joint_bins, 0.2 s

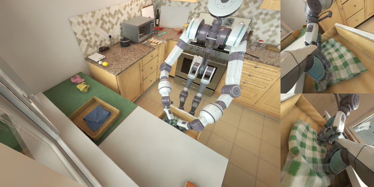R joints 43 19 -50 70 47 -30 -39, 763 -7 685, 37 -1 -93, 46 87 18, 12, tips 21 42 153, 30 74 154, 5 75 154. L joints 55 20 -50 49 85 -66 -85, 737 125 685, 1 -2 -100, 0 100 -2, 15, tips 21 -38 154, 30 -72 155, 6 -75 155. Torso joints 548. Base. Camera 1465 237 1859, -54 -45 -71, -62 79 -4

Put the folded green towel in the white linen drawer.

128 128 128 128 128 128 128 30 128 128 128 128 128 128 128 128 128 129 128 124 128 131 130 129 8 129 125 128 128 131 128 128 132 128 128 128 128 128
